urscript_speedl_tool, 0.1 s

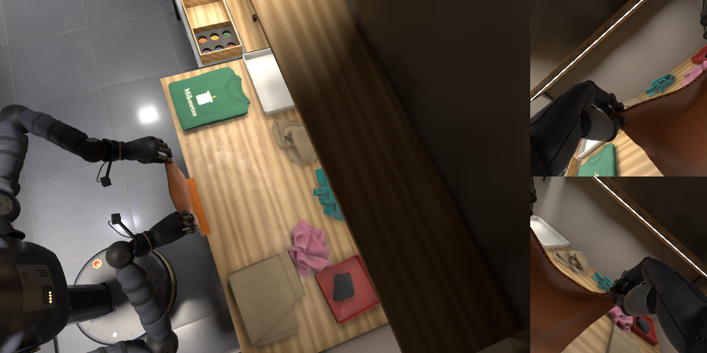R -178 1005 183, 41 87 28, 72 -50 49, 0, tips 17 47 122, 23 58 127, 4 52 125, -12 48 122, -28 55 108. L -261 1006 385, 50 86 8, -85 50 -16, 0, tips 17 -47 121, 23 -57 126, 4 -53 124, -13 -50 122, -28 -51 109. Base. Camera 2136, 7 95 32, 100 -7 0

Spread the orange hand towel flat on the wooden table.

speedl(in_tool([-0.059, -0.046, 0.048, 0.00, -0.02, 0.04]), a=5) # right
rq_move(255) # right
set_thumb([0.000, 0.000, 0.000]) # right
set_index([0.000, 0.000, 0.000]) # right
set_middle([0.000, 0.000, 0.000]) # right
set_ring([0.000, 0.000, 0.000]) # right
set_little([0.000, 0.000, 0.000]) # right
speedl(in_tool([0.047, 0.020, 0.063, 0.00, 0.02, 0.04]), a=5) # left
rq_move(255) # left
set_thumb([0.000, 0.000, 0.000]) # left
set_index([0.000, 0.000, 0.000]) # left
set_middle([0.000, 0.000, 0.000]) # left
set_ring([0.000, 0.000, 0.000]) # left
set_little([0.000, 0.000, 0.000]) # left
set_base([0.000, 0.000, 0.00])
